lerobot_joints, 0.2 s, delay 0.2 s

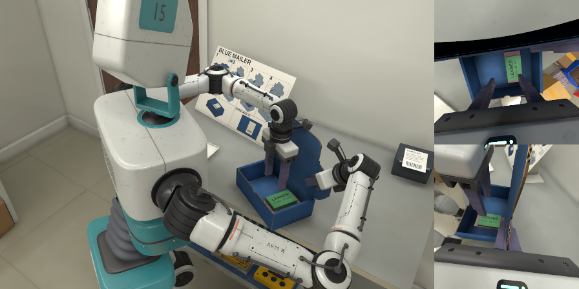R joints 62 40 -55 89 99 -77 -51, 512 -82 127, 0 67 -74, 100 1 1, 2. L joints 86 12 -84 92 86 -95 80, 431 -6 105, 0 -1 -100, 1 -100 1, 67. Torso joints 313. Base. Camera -132 -753 951, 34 72 -61, 91 -42 1
{"right_j1.pos": 61.7, "right_j2.pos": 39.7, "right_j3.pos": -54.7, "right_j4.pos": 89.1, "right_j5.pos": 99.3, "right_j6.pos": -77.1, "right_j7.pos": -50.8, "right_grip.pos": 2, "left_j1.pos": 85.9, "left_j2.pos": 12.1, "left_j3.pos": -83.9, "left_j4.pos": 92.0, "left_j5.pos": 86.1, "left_j6.pos": -95.0, "left_j7.pos": 80.3, "left_grip.pos": 52, "t1.pos": 313.1, "forward.pos": 0.0, "left.pos": 0.0, "turn_left.pos": 0.0}

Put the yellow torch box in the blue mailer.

{"right_j1.pos": 61.6, "right_j2.pos": 39.7, "right_j3.pos": -54.7, "right_j4.pos": 89.0, "right_j5.pos": 99.3, "right_j6.pos": -77.1, "right_j7.pos": -51.0, "right_grip.pos": 0, "left_j1.pos": 86.1, "left_j2.pos": 34.4, "left_j3.pos": -81.8, "left_j4.pos": 114.5, "left_j5.pos": 89.8, "left_j6.pos": -96.5, "left_j7.pos": 85.2, "left_grip.pos": 44, "t1.pos": 314.0, "forward.pos": 0.0, "left.pos": 0.0, "turn_left.pos": 0.0}
